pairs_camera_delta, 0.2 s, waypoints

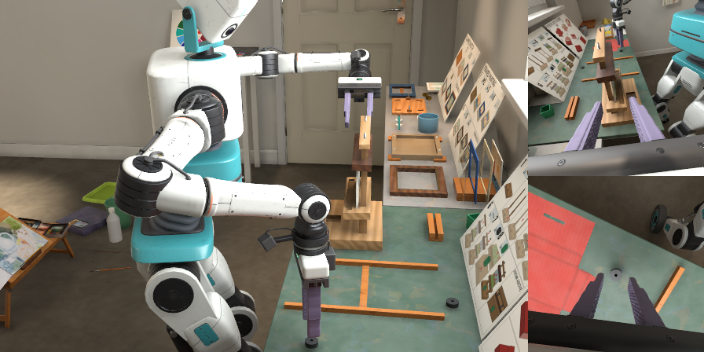R 93 287 1218, 4 92 39, -9 -38 92, 46. L 273 -156 1797, -12 79 -59, -98 -2 17, 50. Base. Camera 796, -4 -92 -38

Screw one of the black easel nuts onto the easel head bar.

R: position x=+1 y=+13 z=+5 | L: rotation rx=+0.0 ry=-0.1 rz=-0.1 | base forward=+0 left=+0 turn_left=+0.0
